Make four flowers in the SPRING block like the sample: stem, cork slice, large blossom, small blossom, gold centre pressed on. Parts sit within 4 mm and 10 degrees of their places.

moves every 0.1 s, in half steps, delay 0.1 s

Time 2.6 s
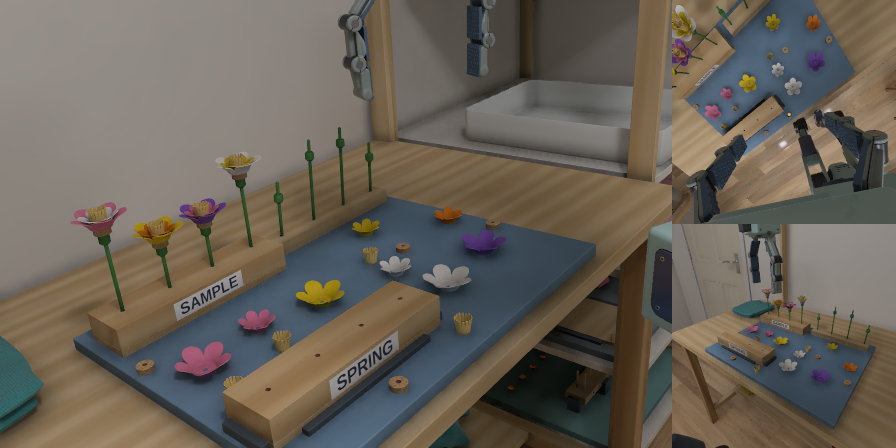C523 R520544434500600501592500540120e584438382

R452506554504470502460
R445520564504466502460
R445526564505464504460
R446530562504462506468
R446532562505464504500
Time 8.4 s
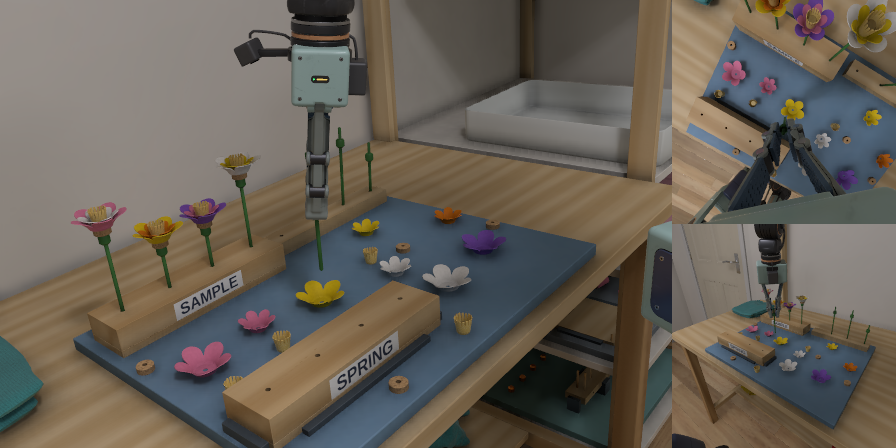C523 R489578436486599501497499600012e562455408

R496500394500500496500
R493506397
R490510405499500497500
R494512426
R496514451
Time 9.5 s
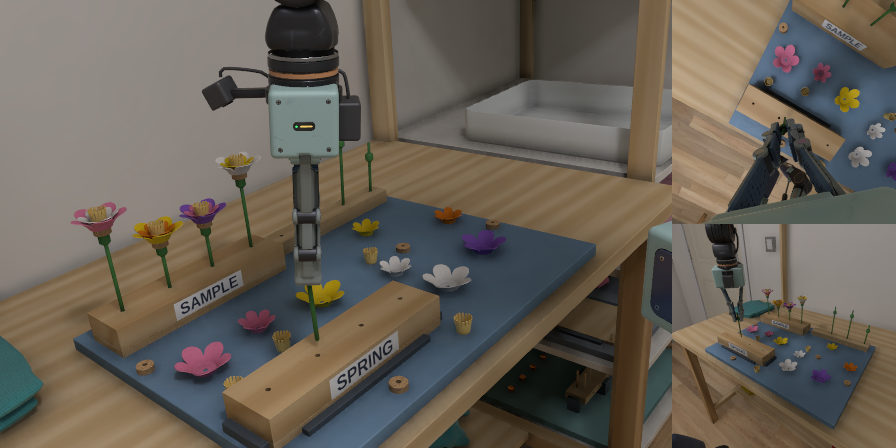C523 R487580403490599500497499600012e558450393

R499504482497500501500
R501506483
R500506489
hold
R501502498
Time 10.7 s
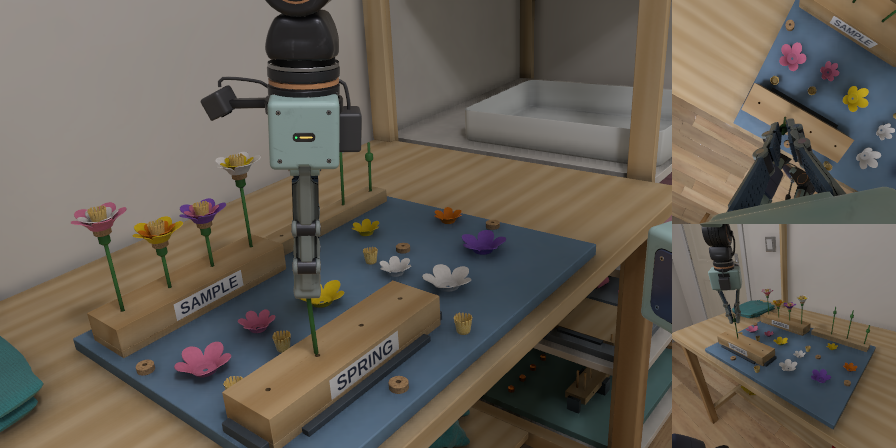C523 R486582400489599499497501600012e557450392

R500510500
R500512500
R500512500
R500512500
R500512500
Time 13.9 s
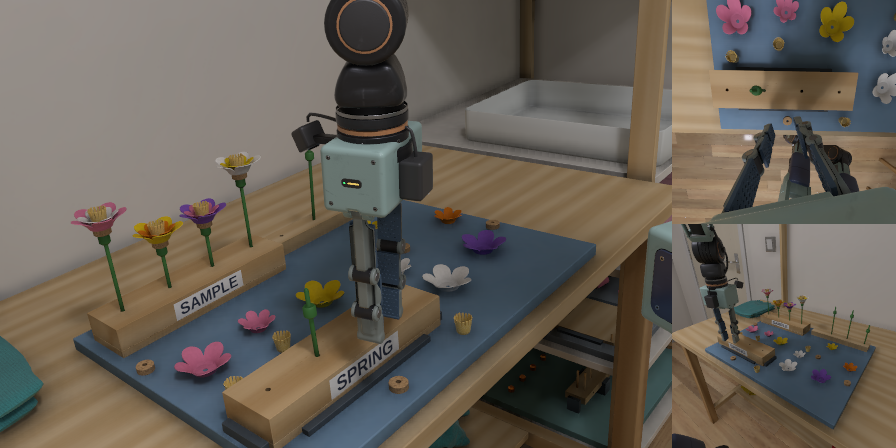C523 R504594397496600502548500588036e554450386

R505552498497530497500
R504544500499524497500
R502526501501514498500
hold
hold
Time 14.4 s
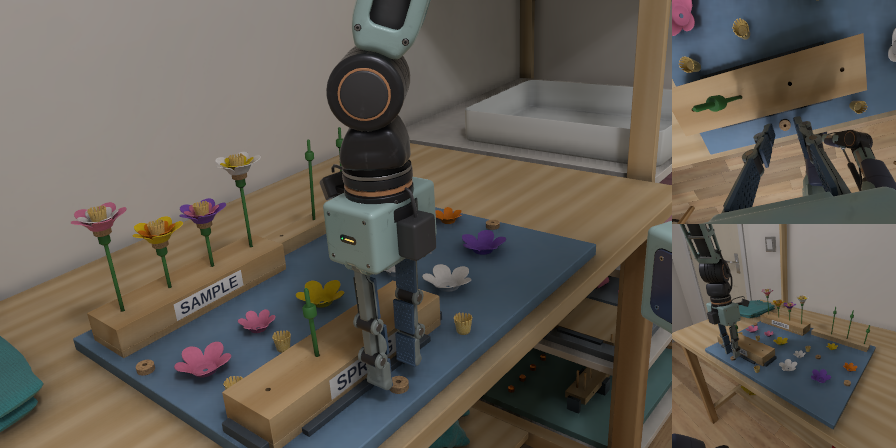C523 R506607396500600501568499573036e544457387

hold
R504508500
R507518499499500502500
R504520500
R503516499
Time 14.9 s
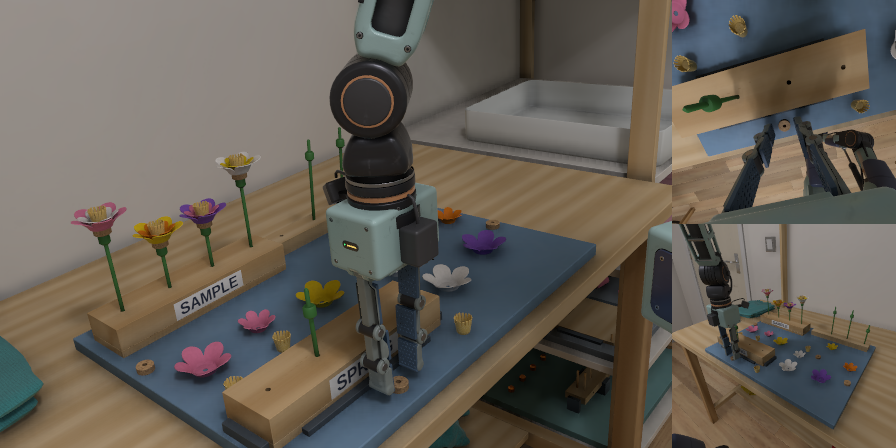C523 R507609396499600501569500573036e543458387

R500508500
hold
hold
hold
R500500500500500500482
hold
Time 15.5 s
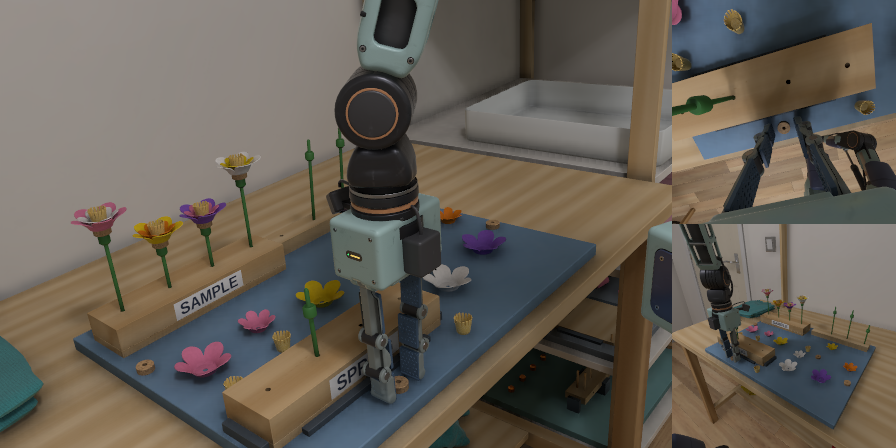C523 R507611396499600500569500573036e542460388

hold
hold
hold
hold
R500490500500500500496
R500472500
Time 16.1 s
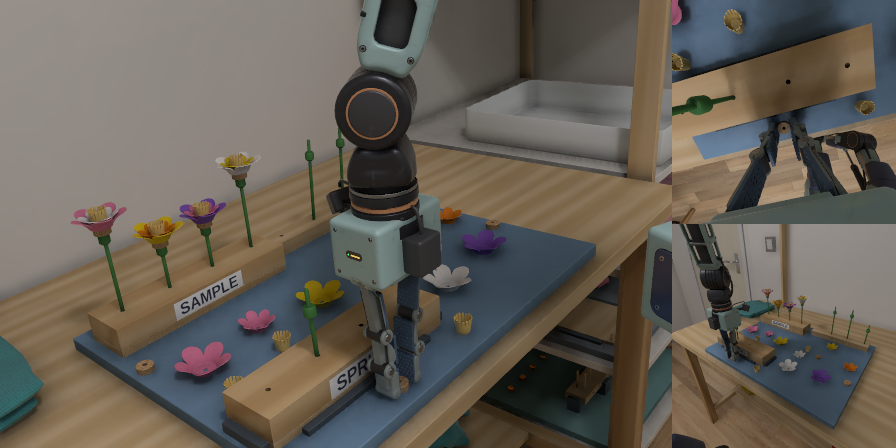C523 R507611396499600500569500573020e542460388

R498450499
R496430500
R490418504
R482414508
R469416513
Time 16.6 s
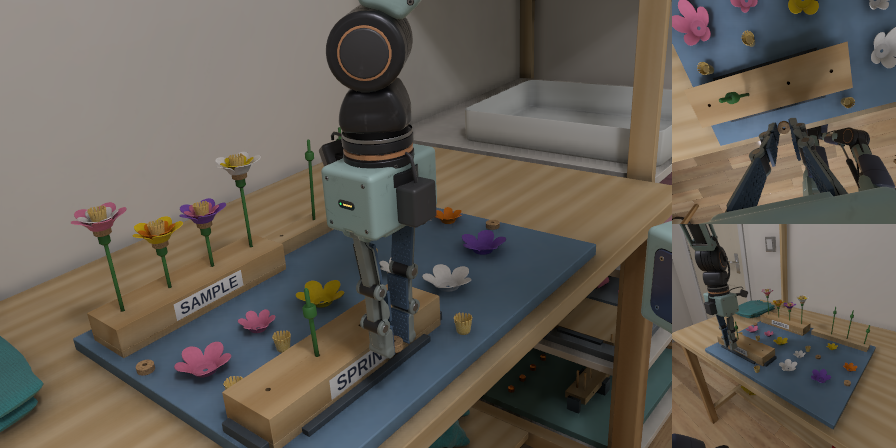C523 R506596397499600501569500573020e552451385

R453424520
R441440523
R433458526
R437474526
R450490521
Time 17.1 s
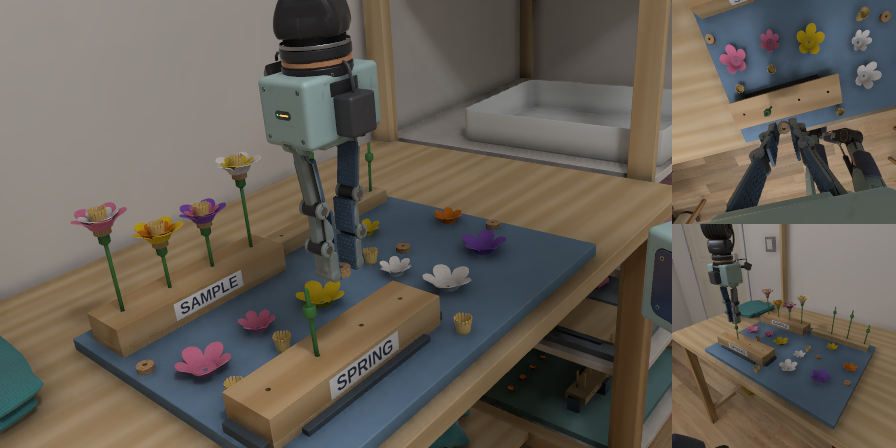C523 R493577402500600500569500573020e557448384

R469496513
hold
hold
hold
hold
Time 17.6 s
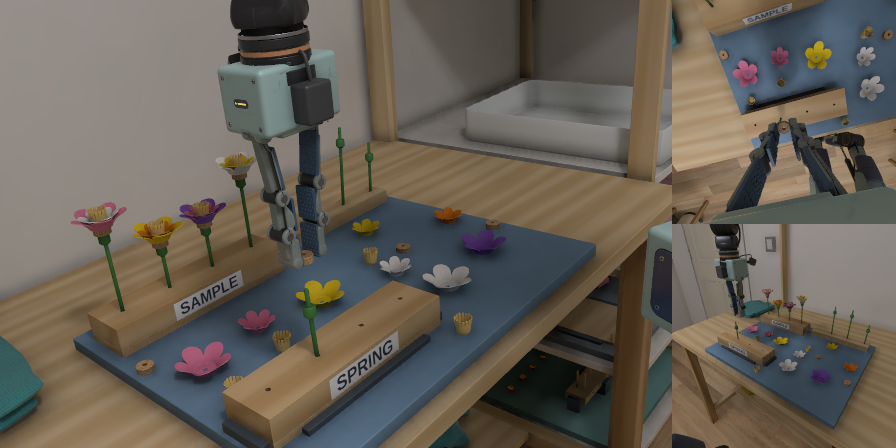C523 R486576405499600500569500573020e553451386

R499506487
R499510476
R501514477
R502516484
R501516492
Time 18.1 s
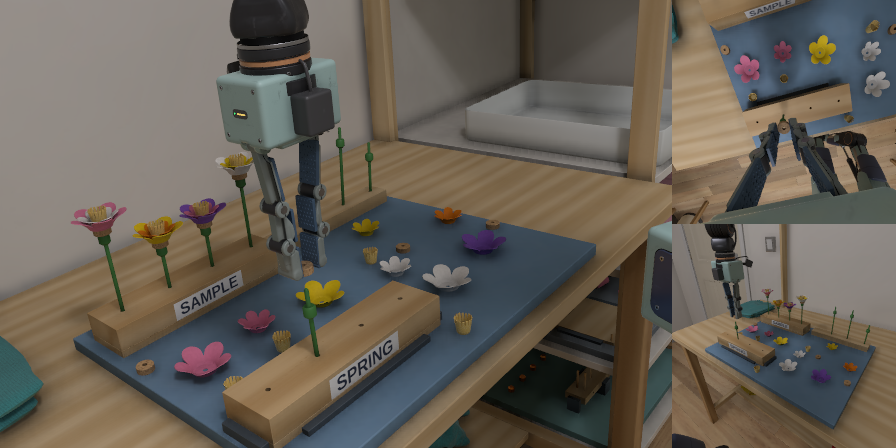C523 R485577401499600501569500573020e552451385

R499514497
R500512500
R500510500
R500512500
R500514500
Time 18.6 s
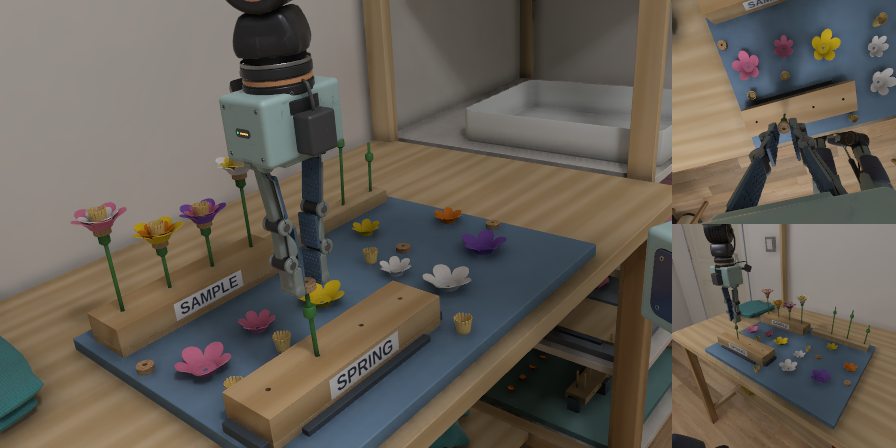C523 R486581400499600500569500573020e550452385

R502516501
R502516501
R500512500
R500508500
R500504500
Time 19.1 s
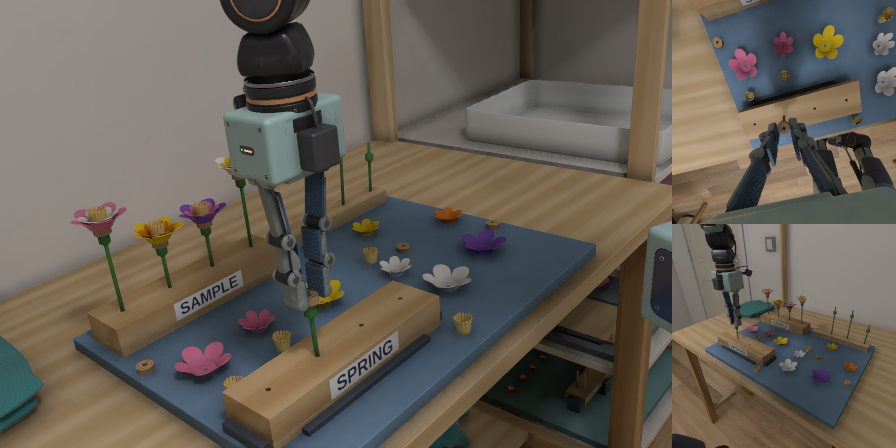C523 R486585400499600500569500573020e548454386

hold
hold
R498500499500500500510
hold
hold
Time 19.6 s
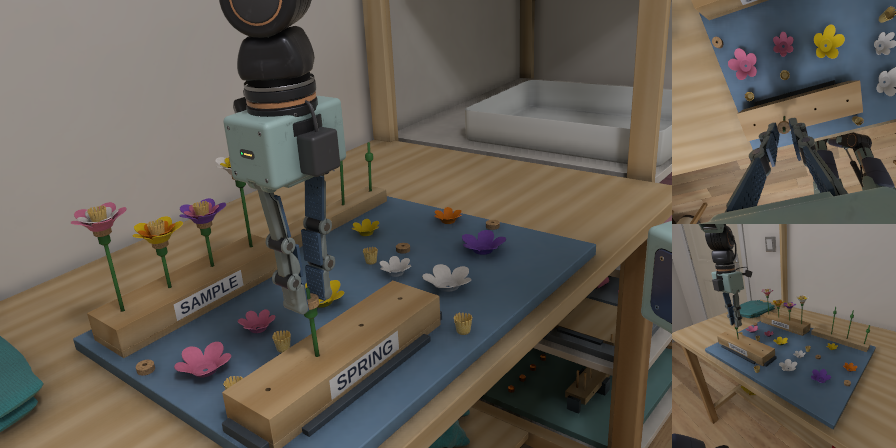C523 R486586400499600500569500573024e548454386

hold
hold
hold
R496492505500500500540
R488486514500500500540
R476492531500500500540
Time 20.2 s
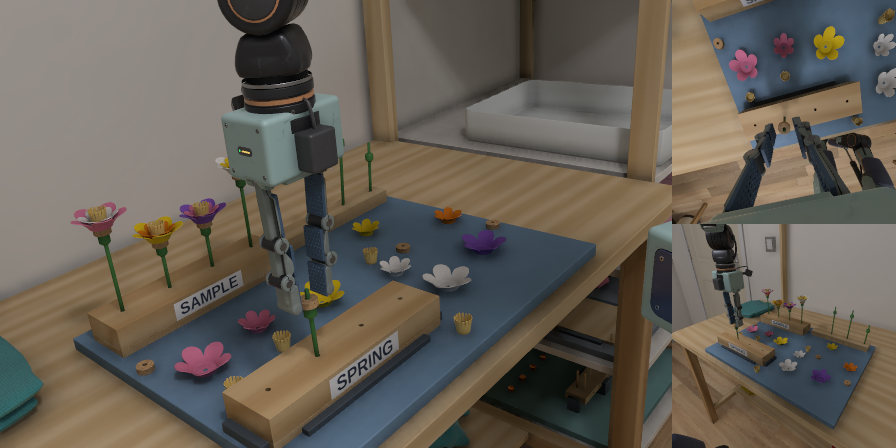C523 R485585401499600501569500573037e548454386

R469508550
R468522567
R474530578
R487534583
R502538583
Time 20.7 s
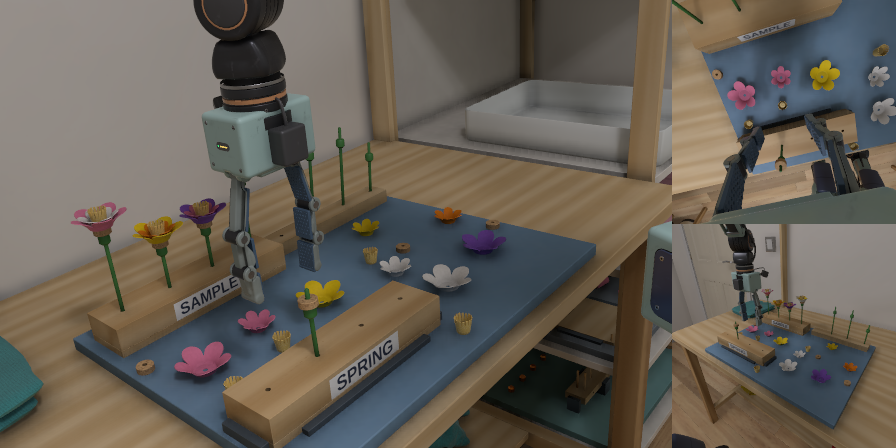C523 R478589418500600500569500573073e543461393

R516540582
R524540577500500500500
R529540571
R531538561
R524532547
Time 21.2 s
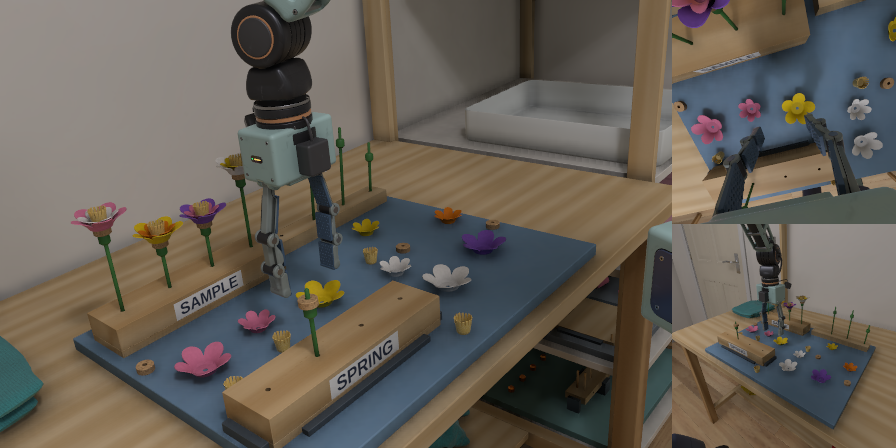C523 R484600438500600500569500573073e541470406

R513524531
R505514515
R503504503500500500500
hold
hold
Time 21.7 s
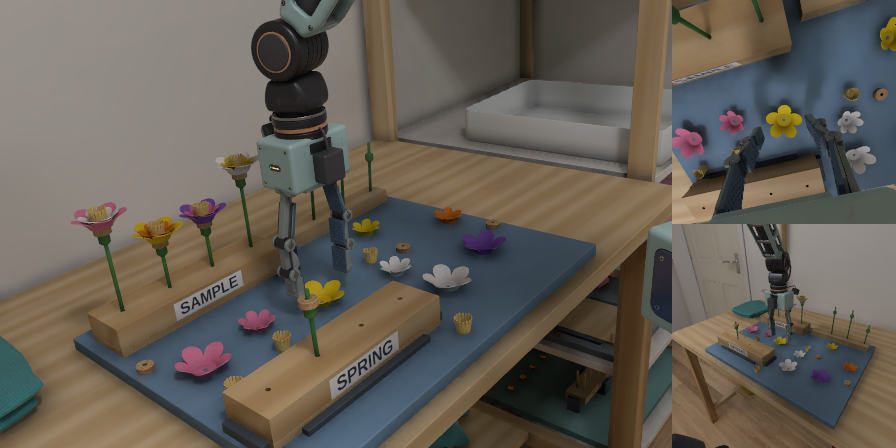C523 R487604444500600500569500573073e542473411

hold
hold
hold
R498500499
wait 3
R503510503
R503518508
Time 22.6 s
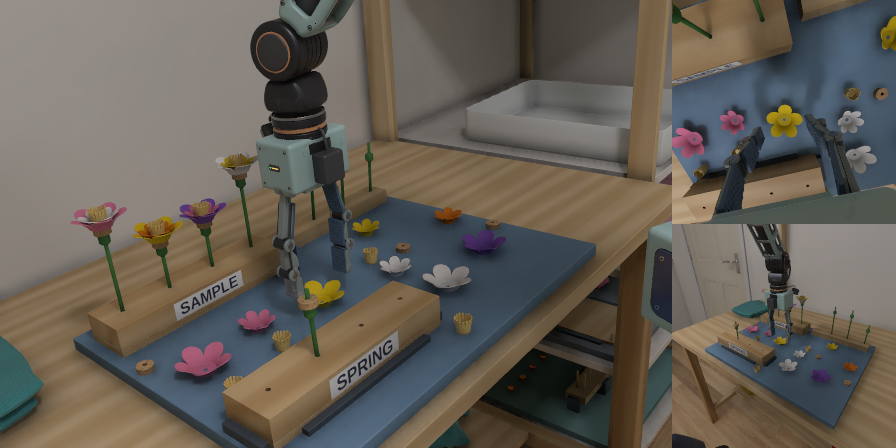C523 R486604444500600500569500573073e542473411

R501522507
R499520502
R498516499
R500512500
R500508500
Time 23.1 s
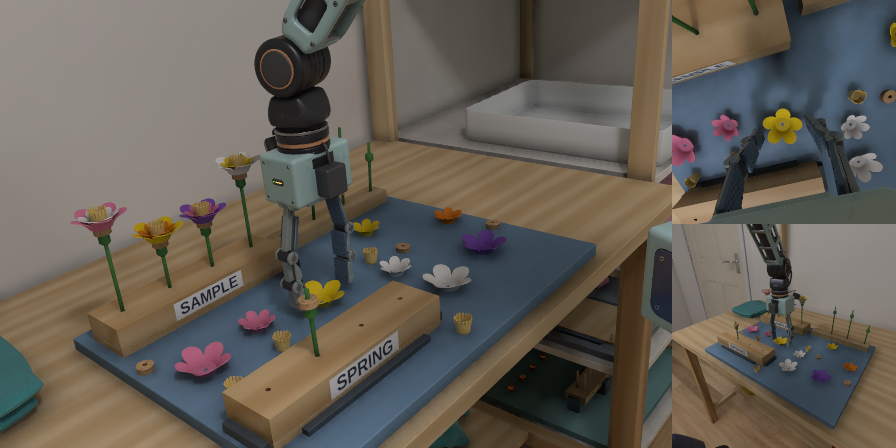C523 R487609445500600500569500573073e540476413

R500502500
hold
hold
R500500500502500501486
hold
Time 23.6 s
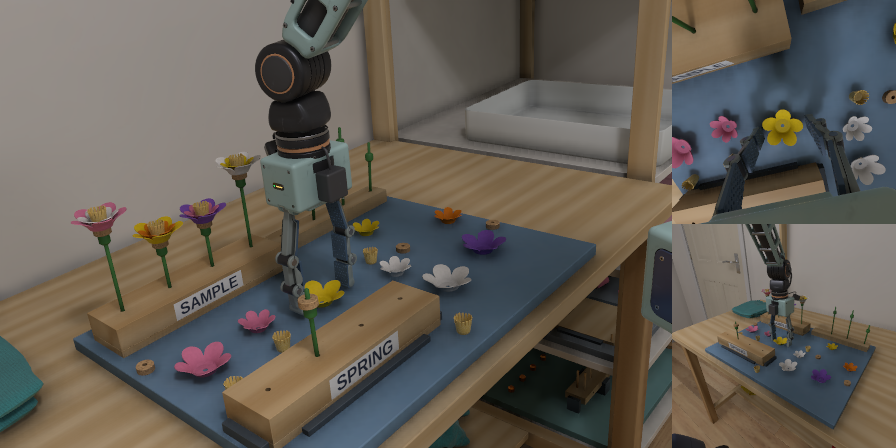C523 R487610445500600500569500573073e540477413

hold
hold
hold
hold
R500480494498502499500
R500458485498508499500
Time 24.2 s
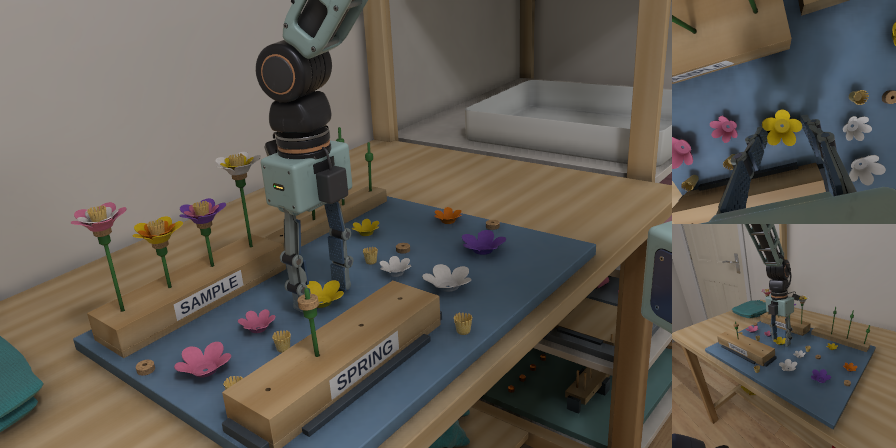C523 R487610445500600501569500573059e540476413

R499440467500520500500
R497432449500530500500
R497428438498534499500
R499430435498536499500
R498432432500536500500
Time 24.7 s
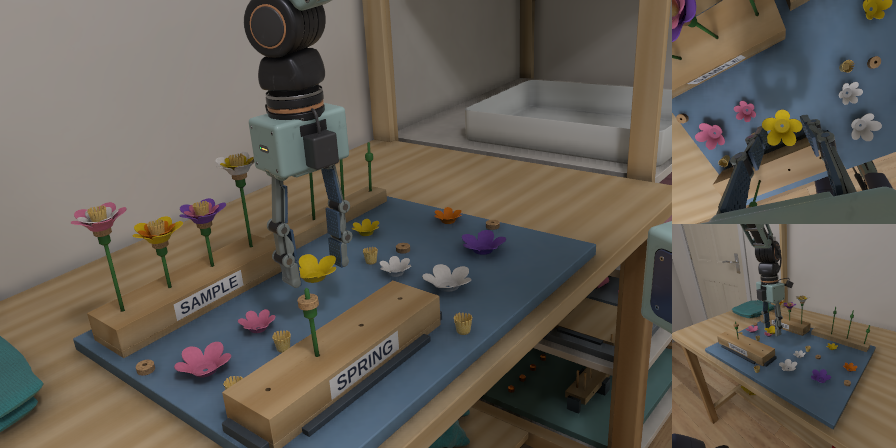C523 R486594434499600500582501557059e544465403

R497434429500536500500
R497442428499534497500
R497452428499532497500
R497468440500526500500
R499482454498518499500
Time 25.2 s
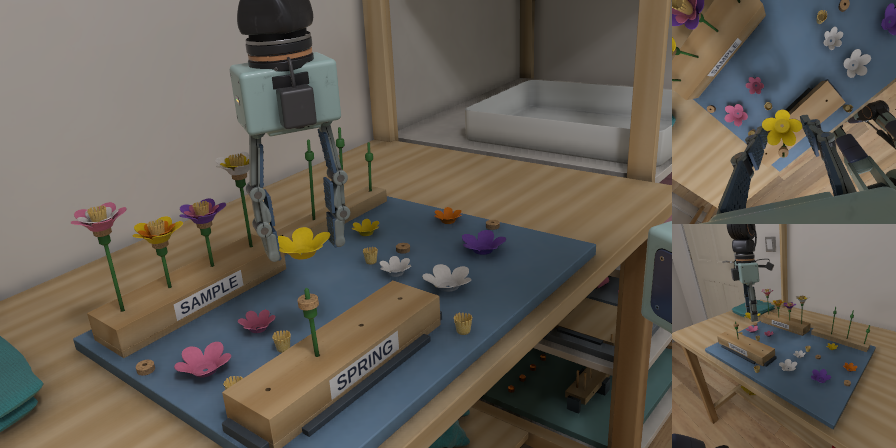C523 R485578415499600500596501528059e550453387

R499494476498510499500
hold
hold
R500500500
hold
R502500496
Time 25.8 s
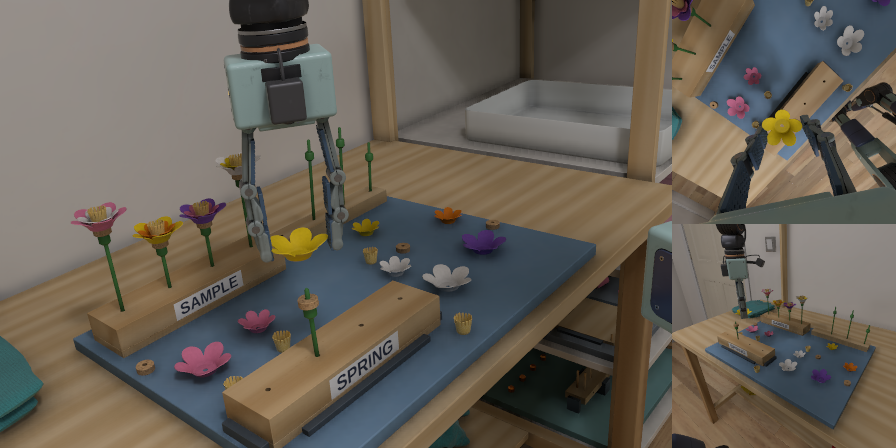C523 R485575409499600500598501519059e551451383

R503502486
R504506474
R506508466
R507510466500498500500
R506510474
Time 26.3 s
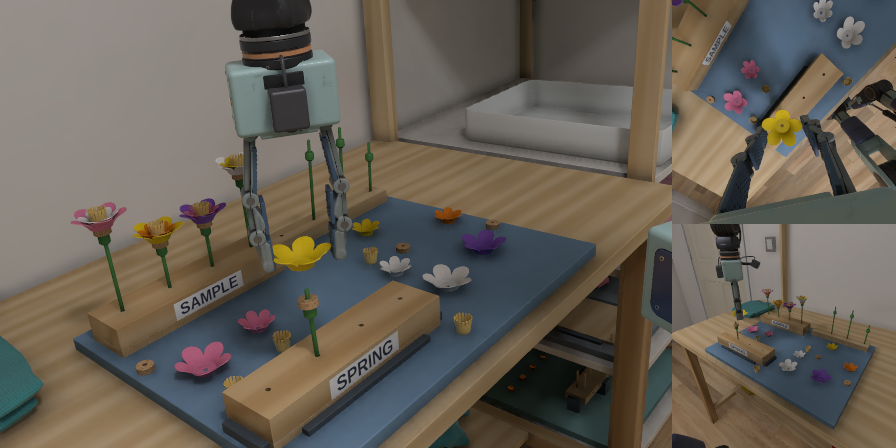C523 R486576404499600500598501519059e551451381

R504512484
R500512494
R499512497
R500510500
R500510500
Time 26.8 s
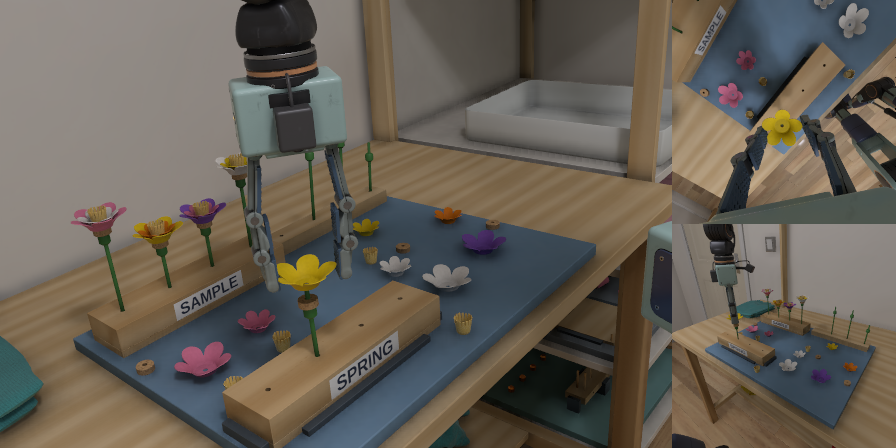C523 R487579400499600500598501520059e551451380

R500512500
R501512498
R501510498
R500508500
hold
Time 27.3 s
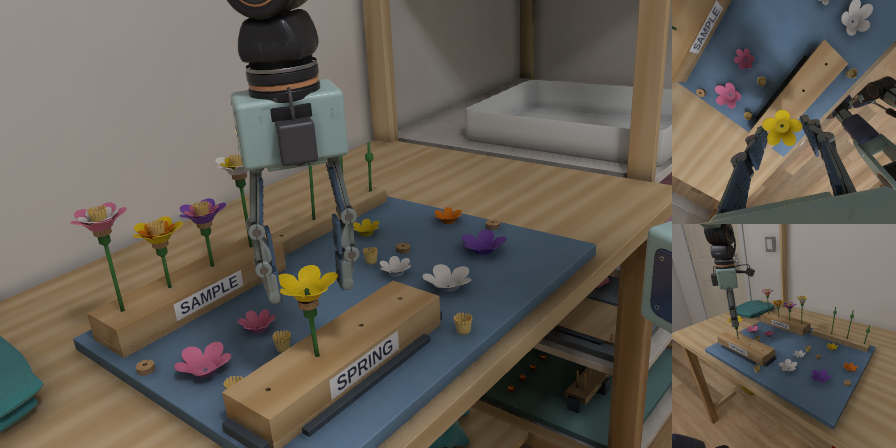C523 R487582400499600500598501520059e549452381

hold
hold
hold
hold
R500500500500500500509
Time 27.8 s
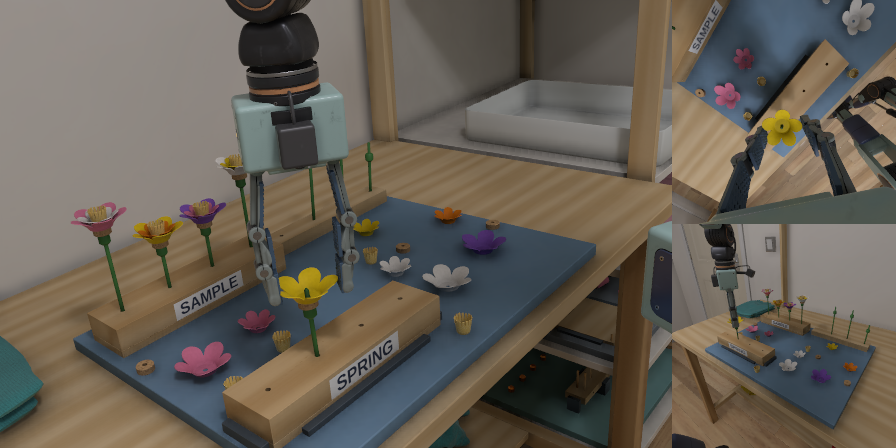C523 R487583400499600500598501520059e549452381

hold
hold
hold
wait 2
R502482501
R504466506
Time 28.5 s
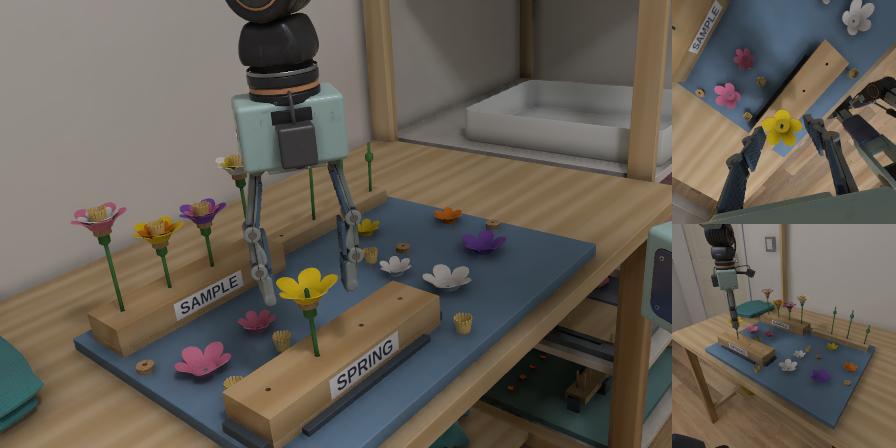C523 R487583400499600500598501520068e549452381

R513466525
R523478549500498500500
R533492572500496500500
R541504584500496500500
R546512593500496500500
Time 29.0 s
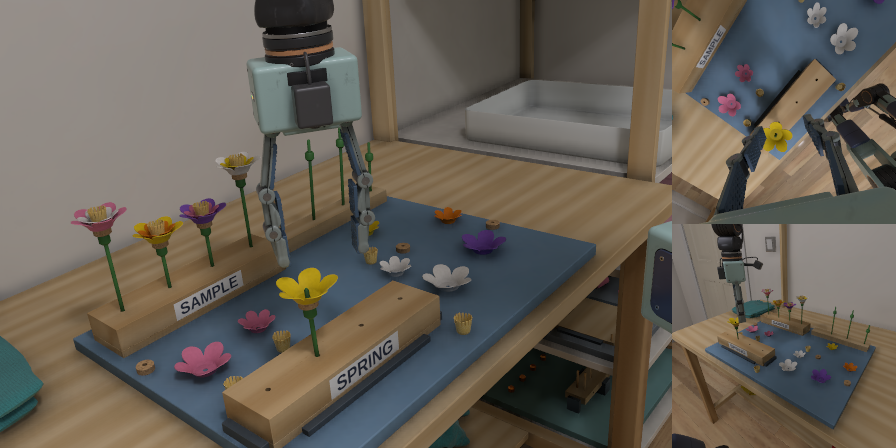C523 R492576410499600500598501521068e555449384

R545516594500496500500
R545520594501496498500
R544522592501496498500
R544524592502496501500
R544524592502496501500
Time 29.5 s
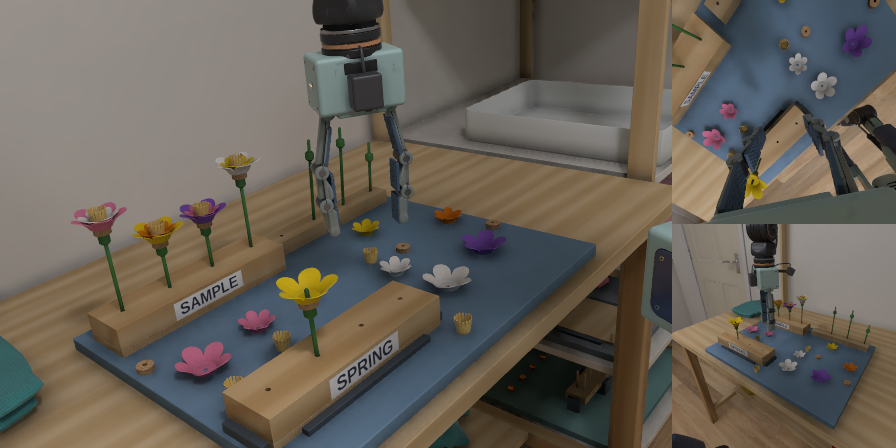C523 R504581435500600499597501525068e557452396

R544526592502496501500
R543528589500496500500
R542528591500496500500
R542530591503496499500
R543532589503496499500
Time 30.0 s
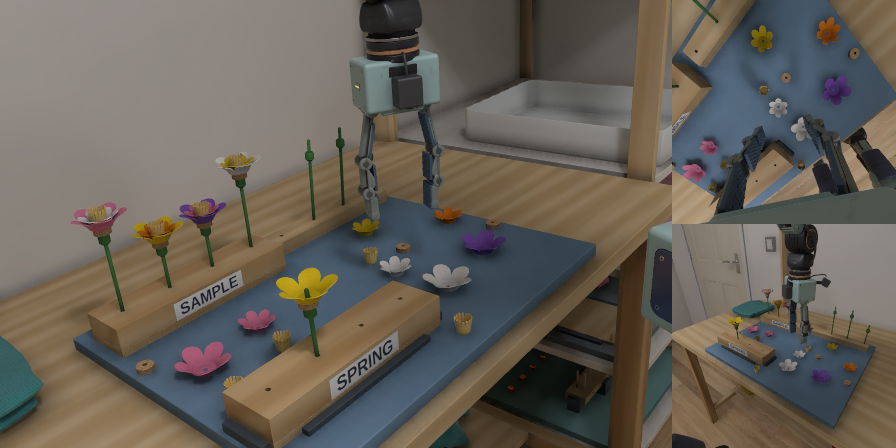C523 R517588460499600499596501529068e559458411

R543532589502494501500
R543534589
R542536587502496501500
R539538583503496499500
R535536577502496501500
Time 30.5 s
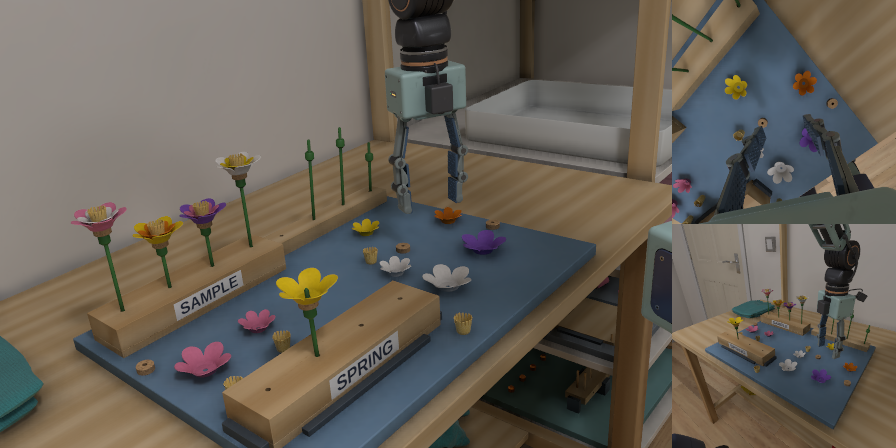C523 R529598484499600499594501533068e563470427

R529530562
R521522543502498501500
R509512519
R502504505
hold
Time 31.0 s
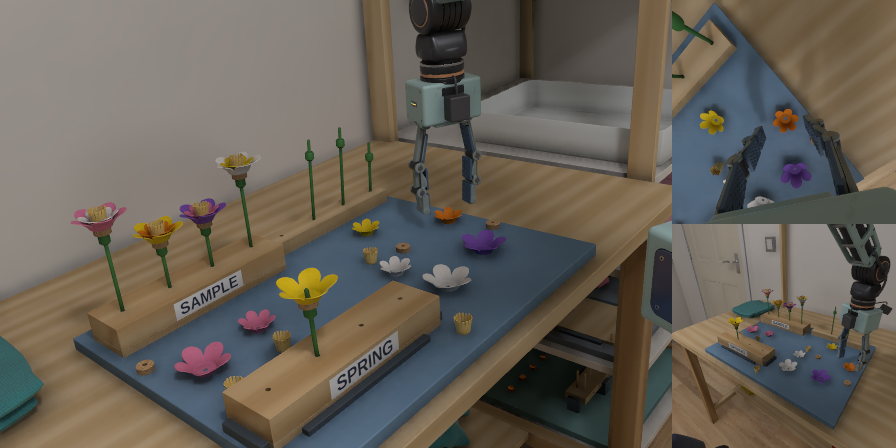C523 R536605498499600500593501536068e566479436

hold
R501508503501500498490
R503516508
R501518507
R503516503
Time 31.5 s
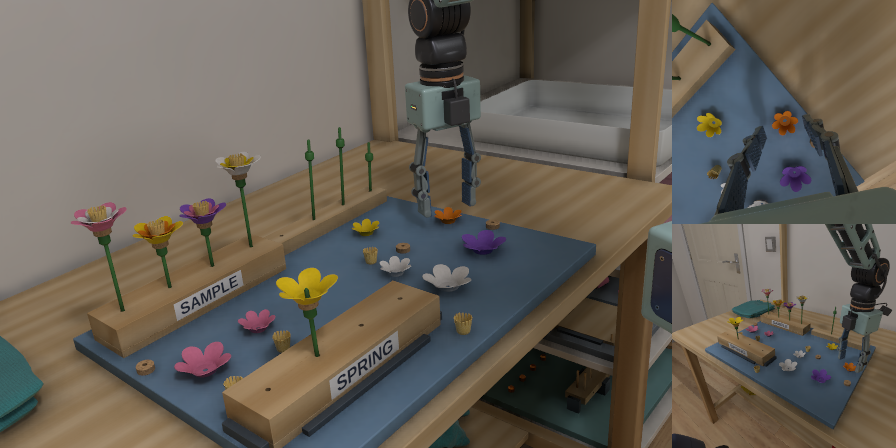C523 R536607499500600500593500536061e565481437

R500508500
hold
hold
hold
R500500500500500500488
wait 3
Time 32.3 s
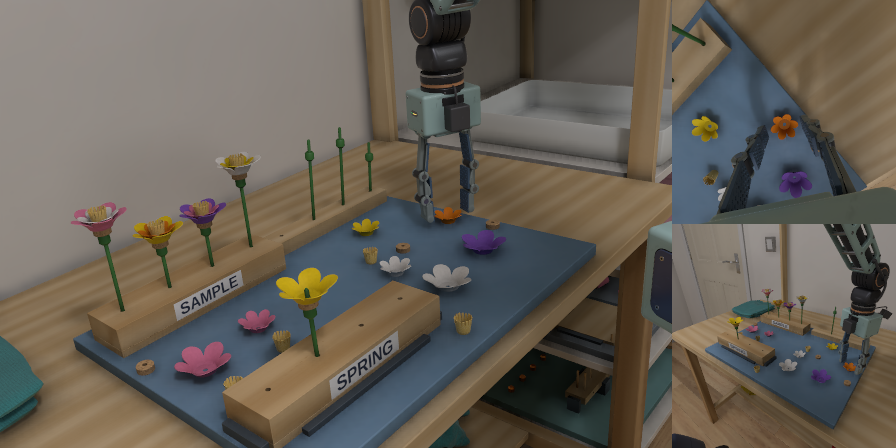C523 R536609500500600501593500535058e565482437

hold
hold
hold
hold
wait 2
R496486490
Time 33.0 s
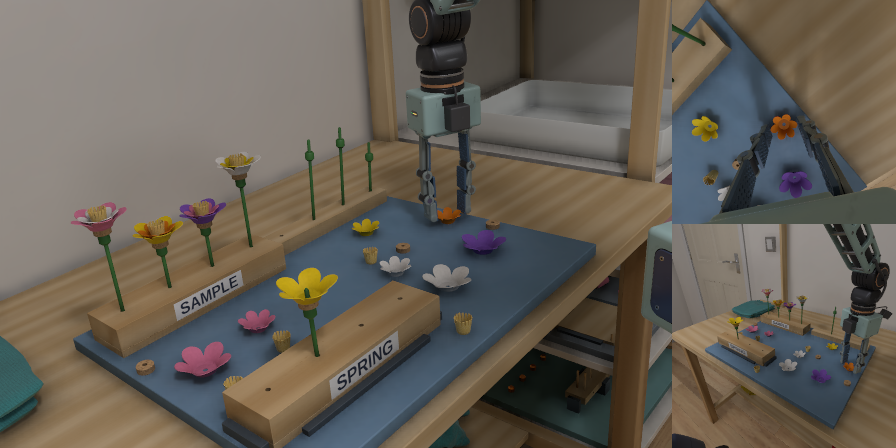C523 R536609500500600501594500535046e565482437

R490470476
R478458454
R467458434
R457458420500502500500
R457458415
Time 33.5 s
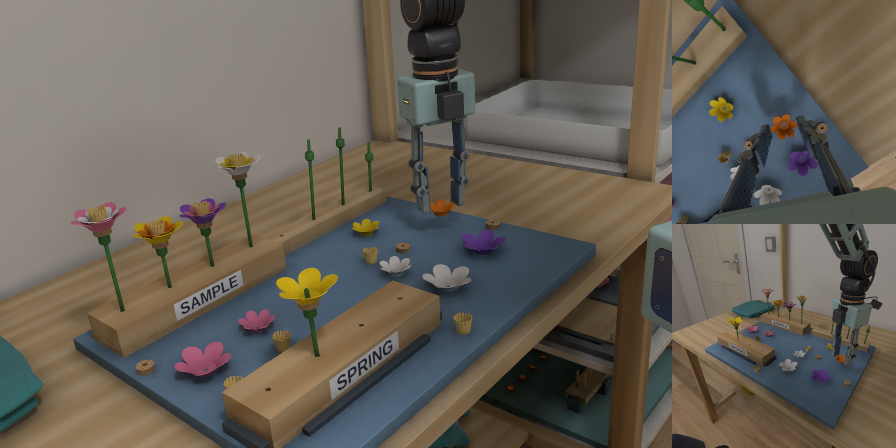C523 R532601491500600501593500536046e563473430

R458460413
R456462413
R455464414
R455464414498502499500
R456466413
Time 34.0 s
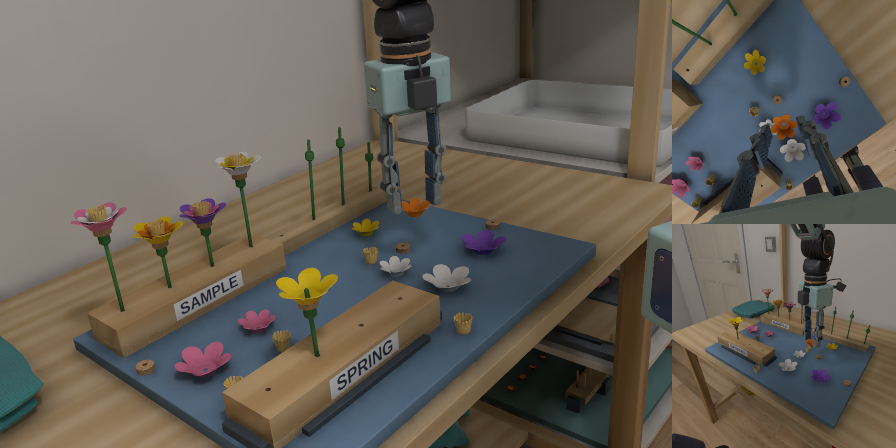C523 R519590467500600501594500535046e559460414

R457468411
R456468413
R456470413
R454472412498502499500
R455474410
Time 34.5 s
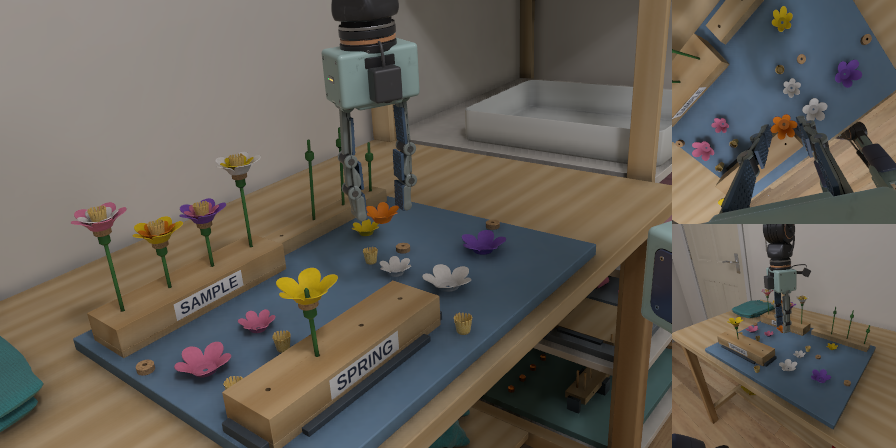C523 R507581443500600501594500534046e558452399

R453476409
R455480410
R454484412
R458488418
R466492436500502500500
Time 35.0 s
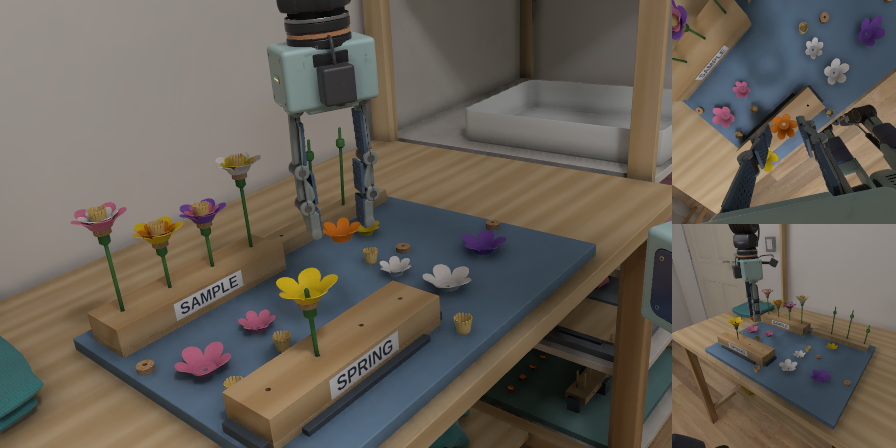C523 R494575418500600501594500533046e556449387

R477496456
R489500478
hold
R500500500
hold
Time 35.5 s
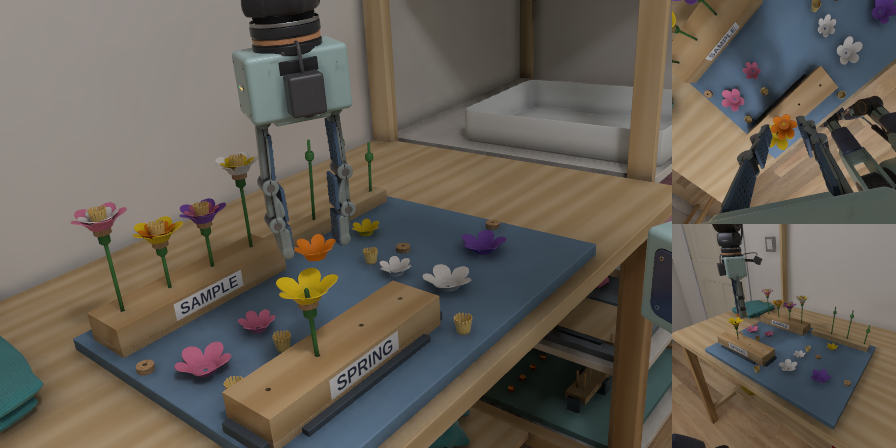C523 R488574408500600501595499532046e554449383

R499500497
R494504482
R488508465
R487514462
R492516473
R495514485
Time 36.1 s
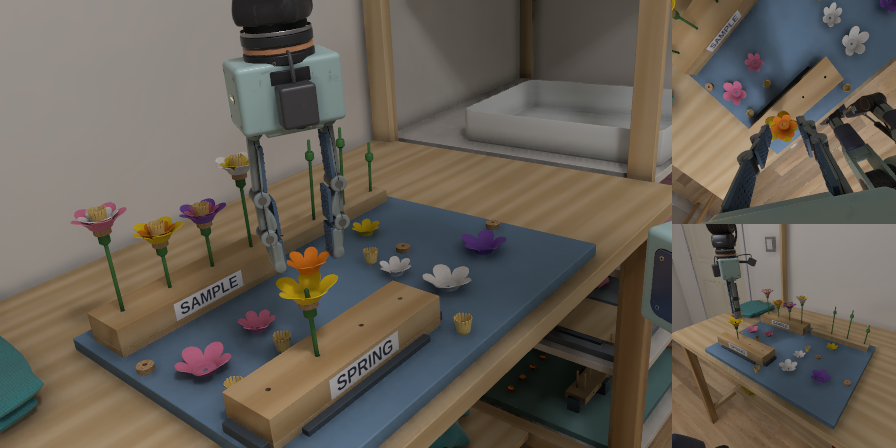C523 R486575402500600501595500532046e552450381

R498512495
R500512500
R502512501
R500508500
hold
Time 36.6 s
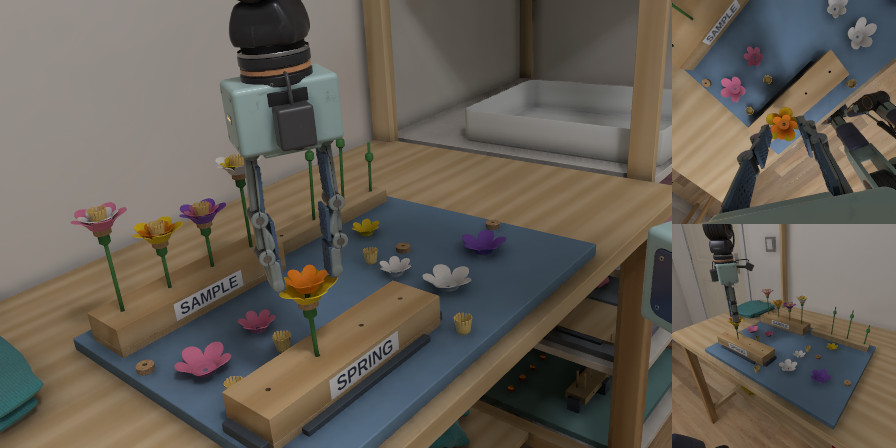C523 R486579400500600501595500532046e550451381

hold
hold
R500500500500500500509
hold
hold
